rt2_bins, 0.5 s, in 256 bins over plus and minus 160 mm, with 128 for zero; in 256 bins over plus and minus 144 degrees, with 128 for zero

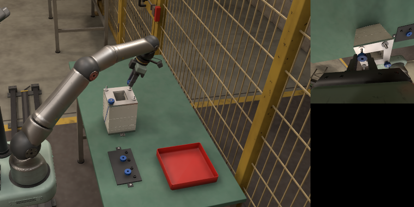R 538 291 230, -35 6 -93, -15 -99 -1, 28. Base. Camera 104 -1162 1281, 29 74 -61, 95 -30 10

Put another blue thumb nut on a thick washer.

0 128 129 119 128 128 128 255 128 128 128
